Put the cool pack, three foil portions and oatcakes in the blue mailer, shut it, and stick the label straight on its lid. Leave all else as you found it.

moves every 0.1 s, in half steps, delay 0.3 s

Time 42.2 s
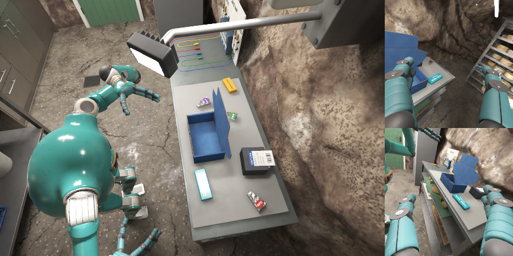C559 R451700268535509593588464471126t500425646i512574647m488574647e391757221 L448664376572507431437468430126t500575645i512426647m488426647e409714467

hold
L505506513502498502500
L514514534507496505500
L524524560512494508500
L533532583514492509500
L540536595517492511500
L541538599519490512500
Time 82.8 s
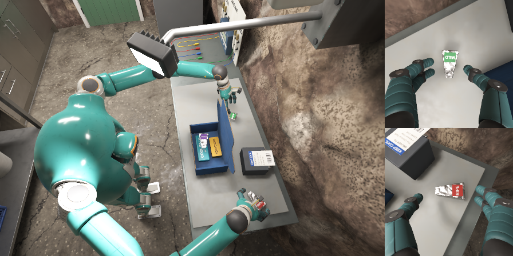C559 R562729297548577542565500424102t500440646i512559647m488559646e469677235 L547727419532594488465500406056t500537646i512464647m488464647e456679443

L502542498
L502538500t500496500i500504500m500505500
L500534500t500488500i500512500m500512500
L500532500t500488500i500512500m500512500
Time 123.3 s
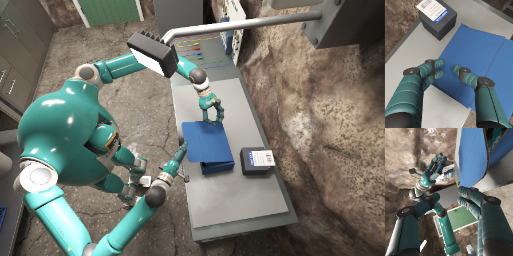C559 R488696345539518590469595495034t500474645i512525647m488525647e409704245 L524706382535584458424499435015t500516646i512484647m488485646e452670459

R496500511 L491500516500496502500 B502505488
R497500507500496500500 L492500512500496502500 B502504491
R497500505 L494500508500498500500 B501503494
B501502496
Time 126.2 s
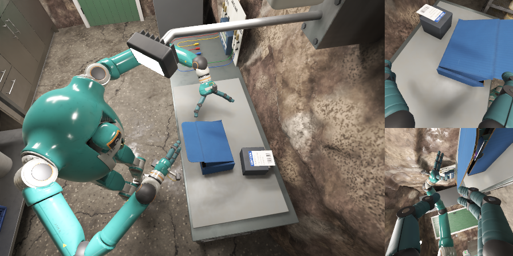C559 R481699348544514589477597496034t500474645i512525647m488525647e401708246 L524711401531571437412496453126t500602626i512397629m488398629e445677480

R509514523500504492500 L477568487483520489500
R504504516 L489536488490512494500
hold
L500504498
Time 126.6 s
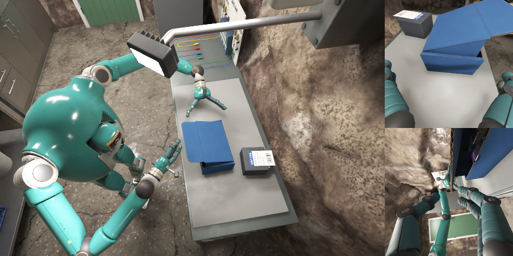C559 R480708354551507586490600498034t500474645i512525647m488525647e399716250 L514730407519550415402499478126t500602626i512397629m488397629e434695486

hold
hold
hold
hold
L498502500
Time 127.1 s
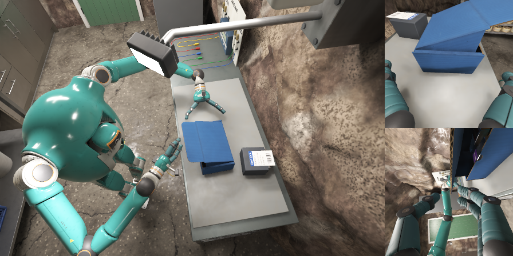C559 R480708355552506585491600498034t500474645i512525647m488525647e400717251 L513733405516547413402500481126t500602626i512397629m488397629e434700484

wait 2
R503502503t500501500i500499500m500499500 L502502498
R514506515500500502500t500503499i500498499m500498499 L504510483
R525510527501500504500t500508498i500494499m500494499 L507518466
R534512531499500506500t500505500i500495500m500495500 L509524457
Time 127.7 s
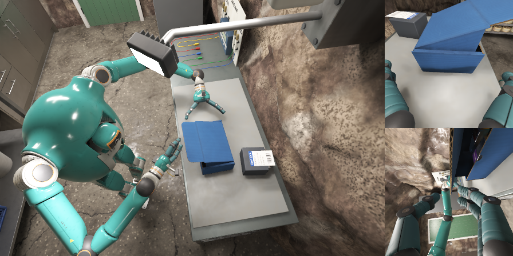C559 R480708355552506585491600498034t500474645i512525647m488525647e400717251 L512733405516547413402500481126t500602626i512397629m488397629e433700484

R537512528497500507500 L511524457t500496504i500505503m500505503
R534510523499502504500t500502501i500496500m500496500 L509524459t500488510i500514508m500514508
R526508517t500503500i500496500m500495500 L506518464t500488510i500513508m500513508
R515506511t500504500i500496500 L503510479t500488510i500512508m500512508
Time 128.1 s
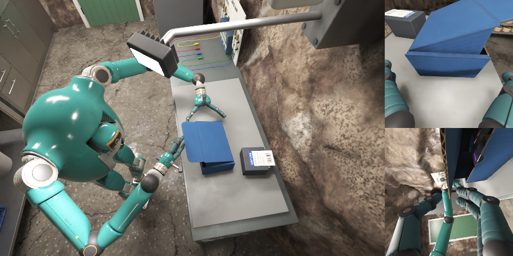C559 R484710359551507586489599499026t500478644i512522646m488522646e404718256 L513736401516547413402500482126t500602626i512397629m488397629e436703481

R507502505t500504500i500496500m500496500 Lt500489508i500501500m500511507
R504502501t500504500i500496500m500495500 Lt500500501i500499499m500512508
Rt500504500i500496500 Lt500496502i500501500m500503501
Rt500504500i500496500m500495500 Lt500495503i500504503m500504502
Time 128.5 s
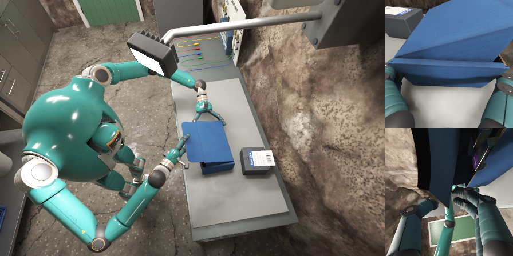C559 R491712364552509585487599498018t500482645i512518646m488517646e409719261 L515740392516547413402500481126t500592634i512408635m488409636e439706476

Rt500504500i500496500m500495500 Lm500503501
Rt500504500i500496500m500495500 Lm500504502
Rt500504500i500496500m500495500
Rt500504500i500496500m500495500
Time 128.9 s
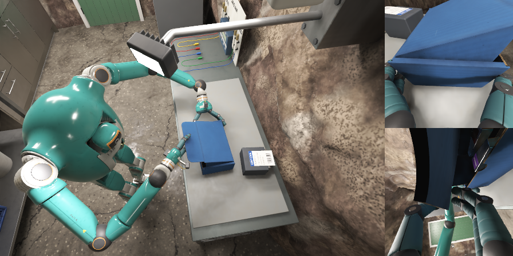C559 R491712364552509585487599498008t500487645i512513646m488512646e409719261 L515740392517547413402500481126t500590636i512407634m488413638e439706476

Rt500503499i500497499m500497499
Rt500512494i500491496m500491496
Rt500519489i500485492m500486492
Rt500521487i500483491m500484491
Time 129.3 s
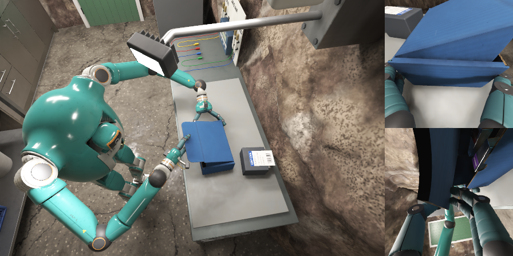C559 R491712364552509585487599498001t500490646i512510647m488507647e409719261 L515740393516547413402500481126t500589637i512407635m488413638e439706476

R500500498501498496500t500521488i500483492m500483491
R500500498502498489500m500484492
R502500498502498481500
R502498500504500474500
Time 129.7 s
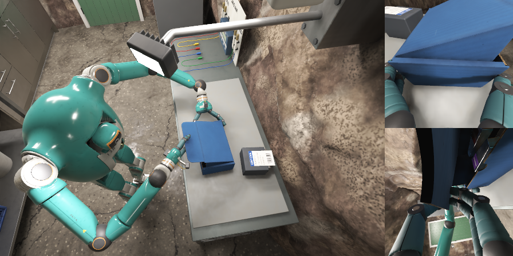C559 R491712365552509585487599498000t500492644i512508646m488505646e409719261 L515740392516547413402500481126t500589637i512408635m488413638e439706476

R502498502506500472500 Lt500496502i500505503
R502500502507500470500
R507498503507500468500
R509498502505500468500
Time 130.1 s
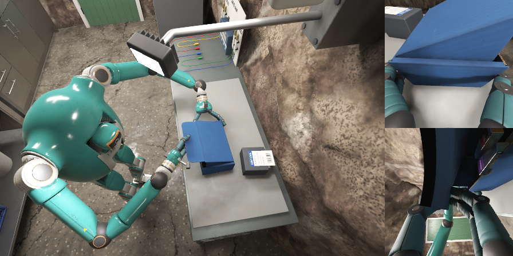C559 R492712364552499586502600500000t500492644i512508646m488505646e407723264 L515740392516547413402500481126t500589637i512408635m488413638e439706476

R511496502504500472500
R513496503504500474500
R517496504505500476500
R520496506503500479500i500482491m500487493
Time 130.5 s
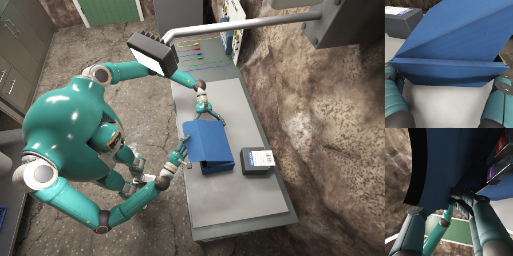C559 R493712364550486585520598504000t500492645i512509646m488504646e401736277 L515740392517547413402500481126t500588637i512408635m488413638e439706476

R522496505502500483500
R524496505501500487500
R528498506500500490500
R530500507500502490500
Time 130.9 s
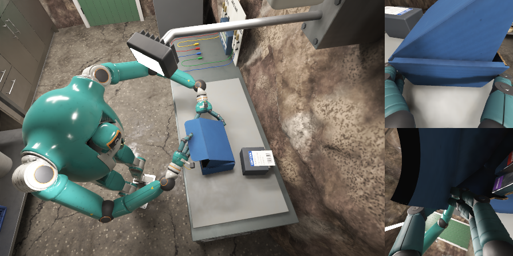C559 R496710365546474585537592508000t500491645i512509646m488504645e400741288 L515740392517547413402500481126t500588637i512408635m488413638e439706476

R530502507500502492500 Li500506504m500505503
R528504508i500485493m500486493
R528504508500500498500 Lt500495503i500508504m500507503
R527506508500500498500 Lt500494504i500509505m500507504
